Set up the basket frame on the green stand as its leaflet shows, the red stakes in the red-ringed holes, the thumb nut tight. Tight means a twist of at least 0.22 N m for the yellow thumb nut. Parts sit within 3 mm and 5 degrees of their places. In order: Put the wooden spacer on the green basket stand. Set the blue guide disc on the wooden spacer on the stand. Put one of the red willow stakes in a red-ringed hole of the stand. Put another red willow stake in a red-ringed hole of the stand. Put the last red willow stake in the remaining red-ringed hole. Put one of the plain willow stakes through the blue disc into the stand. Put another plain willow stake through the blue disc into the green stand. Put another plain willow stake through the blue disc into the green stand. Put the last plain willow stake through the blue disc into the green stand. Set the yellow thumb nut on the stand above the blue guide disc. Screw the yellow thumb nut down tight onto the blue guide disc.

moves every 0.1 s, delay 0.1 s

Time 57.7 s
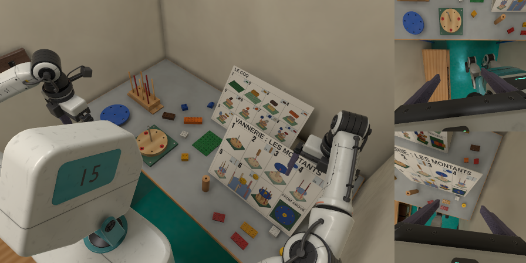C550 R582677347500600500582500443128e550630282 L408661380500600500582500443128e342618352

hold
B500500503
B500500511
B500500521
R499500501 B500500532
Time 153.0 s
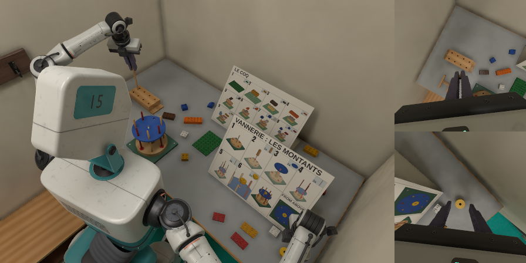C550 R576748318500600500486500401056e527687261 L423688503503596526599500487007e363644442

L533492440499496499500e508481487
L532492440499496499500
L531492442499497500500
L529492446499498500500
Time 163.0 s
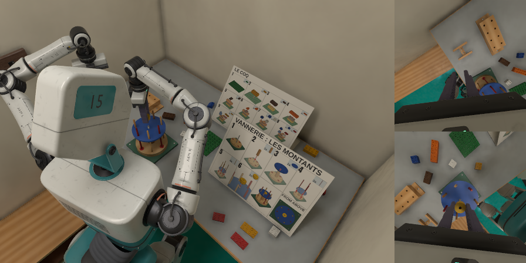C550 R442709442500600500499500400032e498654393 L390696471500600500592500540025e330651431

R500519500
R500515500
R500511500
R500509500
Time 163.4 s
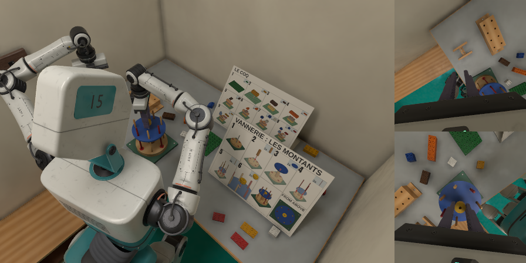C550 R442717442500600500499500400032e499657393 L390696471500600500592500540025e330651431

R500508500
R500508500
R500505500
hold
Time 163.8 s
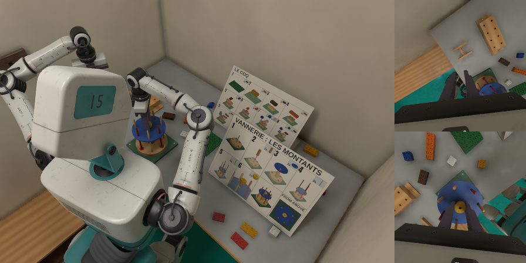C550 R442721442500600500498500400032e500658394 L390696471500600500592500540025e330651431

hold
R500500500500507500500
R500501500500513500510
R500501500500510500500
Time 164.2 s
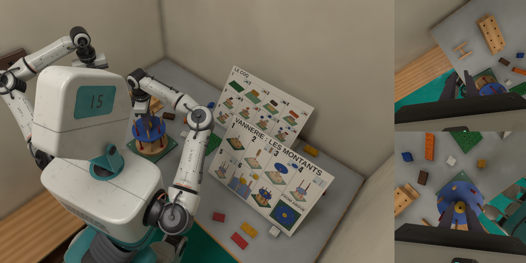C550 R442721442500600500494500400032e500658394 L390696471500600500592500540025e330651431

hold
hold
hold
hold
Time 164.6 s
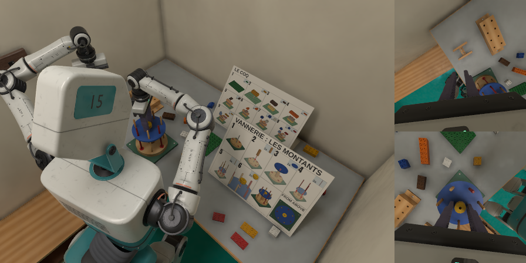C550 R442721442500600500486500401042e500658394 L390696471500600500592500540025e330651431

R500499500500496500500
R500499500500476500500
R500500500500454500500e500505502
R500500500500444500500
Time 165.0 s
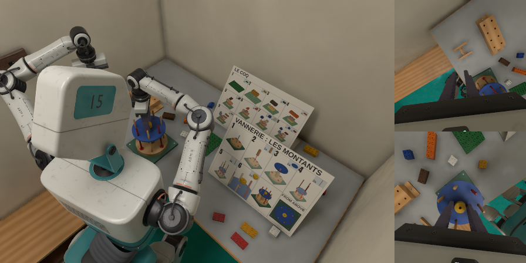C550 R442721442500600500511500401042e500659394 L390696471500600500592500540025e330651431

R500500500500443500500
R500500500500443500500
R500500500500442499500e499505502
R500501500500442499500
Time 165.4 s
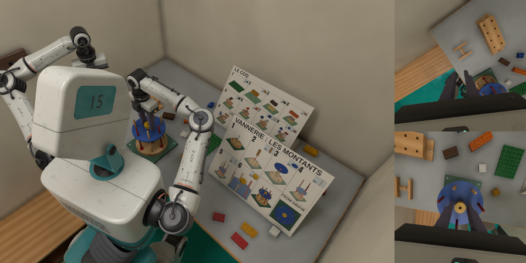C550 R442721442500600500583500444042e501663395 L390696471500600500592500540025e330651431

R500500500500443500500
R500500500500443500500e501505501
R500500500500442500500
R500500500500442500500
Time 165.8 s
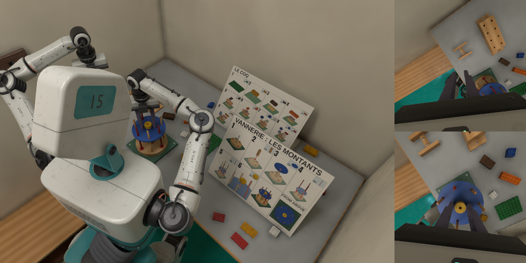C550 R442721442500600500596500527042e501665396 L390696471500600500592500540025e330651431

R500500500500443500500e501505501
R500500500500443500500
R500500500500442500500
R500501500500442500500e500505501
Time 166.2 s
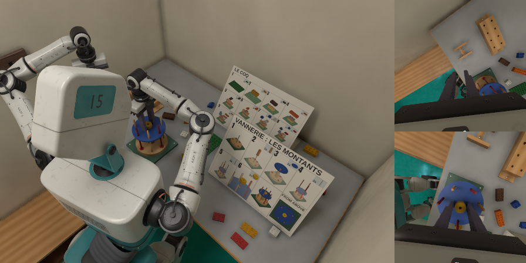C550 R442721442500600500541500591042e501668397 L390696471500600500592500540025e330651431

R500500501501443500500
R500499500501443500500
R500500500500442500500e499502501
R500500500500442500500e500496499
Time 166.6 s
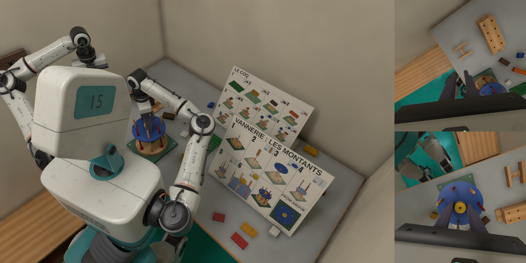C550 R442721442499600500457500590042e501670397 L390696471500600500592500540025e330651431

R500500500500442500500e500492498
R500500500501442500500
R500500500501443500500
R500500500500443500500e499502501
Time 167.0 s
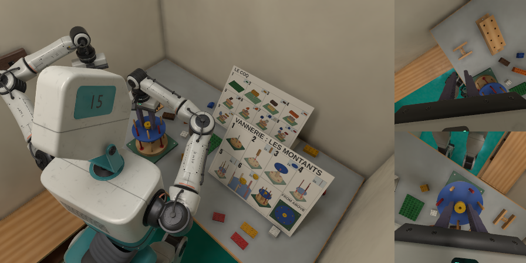C550 R442721442500600500403500524042e501669397 L390696471500600500592500540025e330651431

R500500500500446500483
R500500500500466500500
hold
hold
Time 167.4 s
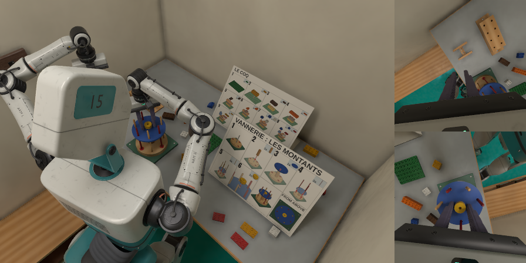C550 R442721442500600500407500463038e501670397 L390696471500600500592500540025e330651431

hold
hold
hold
R500500500500500500504
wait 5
R500500500500524500500
R500500500500548500500
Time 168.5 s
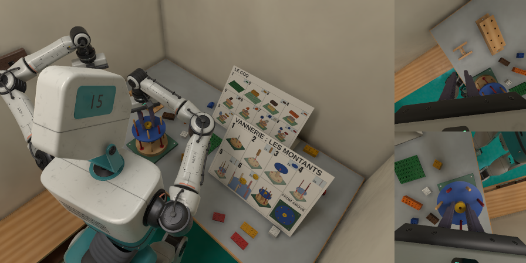C550 R442721442500600500407500463032e501670397 L390696471500600500592500540025e330651431

R500500500500557500500e500494499
R500500500500558500500
R500500500500558500500
R500500500500557500500e501494498
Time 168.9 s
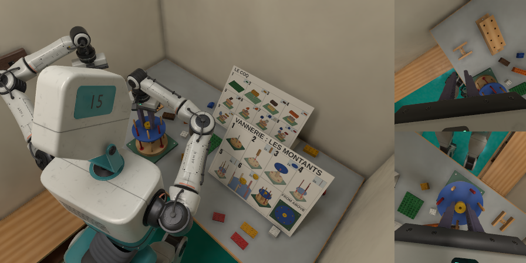C550 R442721442500600500409500540032e501669397 L390696471500600500592500540025e330651431

R500500500500557500500
R500500500500558500500
R500500500500558500500e500493498
R500500500500558500500
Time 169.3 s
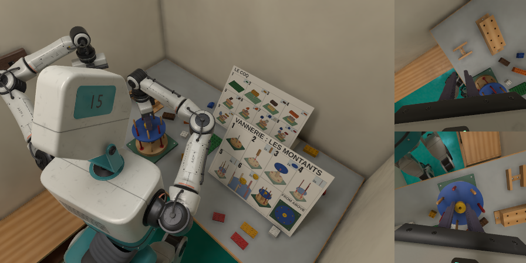C550 R442721442500600500461500592032e501667396 L390696471500600500592500540025e330651431

R500500500500558500500
R500500500500558500500e499492498
R500500500500558500500
R500500500500557500500
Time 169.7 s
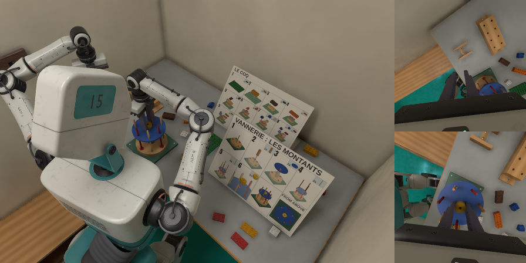C550 R442721442500600500556500583032e501664396 L390696471500600500592500540025e330651431

R500500500500557500500e499492497
R500500500500558500500
R500500500500558500500e498491497
R500500500500558500500
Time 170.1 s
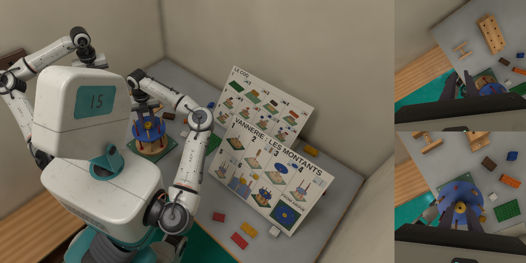C550 R442721442500600500599500511032e500660395 L390696471500600500592500540025e330651431

R500500500500558500500e498491497
R500500500500557500500
R500500500500557500500e497489496
R500500500500558500500
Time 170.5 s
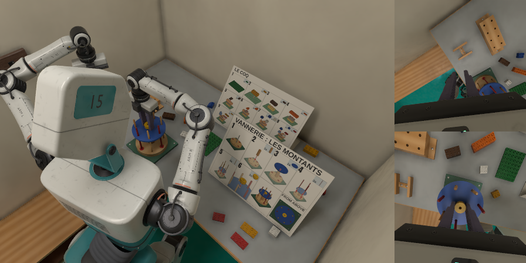C550 R442721442500600500572500431032e499657393 L390696471500600500592500540025e330651431

R500500500500558500500
R500500500500554500510e497489495
R500500500500533500500
R500500500500512500500
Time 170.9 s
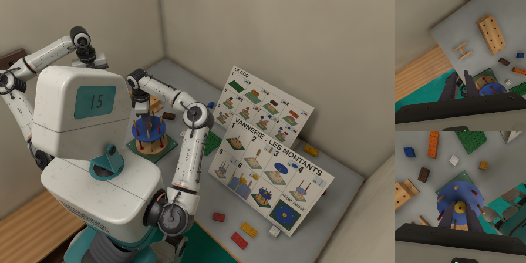C550 R442721442500600500496500400032e498652392 L390696471500600500592500540025e330651431

R500500500
R500500500500496500500
R500500500500475500500
R500500500500454500500
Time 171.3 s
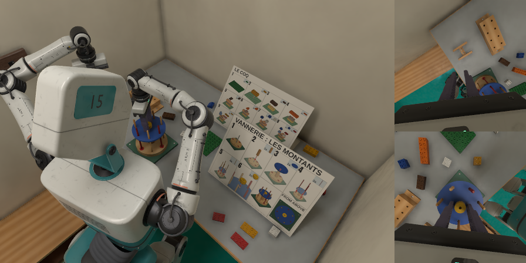C550 R442721442500600500487500401042e498651391 L390696471500600500592500540025e330651431

R500500500500444500500e503509504
R500500500500442500500
R500500500500442500500
R500501500500443500500e502509503
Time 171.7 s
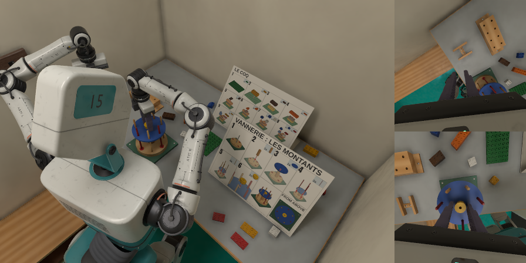C550 R442721442500600500560500420042e499656393 L390696471500600500592500540025e330651431

R500500500500443500500
R500500500500442500500
R500500500500442500500e501507502
R500500500500442499500
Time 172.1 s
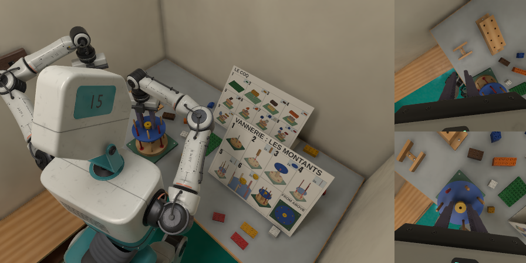C550 R442721442500600500600500495042e500660395 L390696471500600500592500540025e330651431

R500500500500443499500
R500501500500443500500e501506502
R500500500500442500500
R500500500500442500500
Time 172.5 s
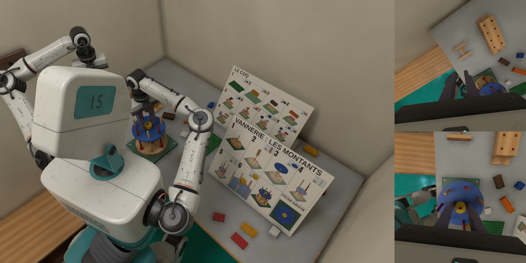C550 R442721442500600500568500573042e500663396 L390696471500600500592500540025e330651431

R500500500500442500500
R500500500500443500500e501504501
R500500500500443500500
R500500500500442500500
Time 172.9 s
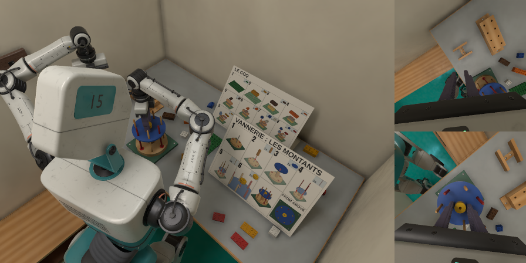C550 R442721442500600500488500599042e501666396 L390696471500600500592500540025e330651431

R500501500500442500500e500505501
R500500500500443500500
R500500500500443500500
R500500500500442500500e500504501
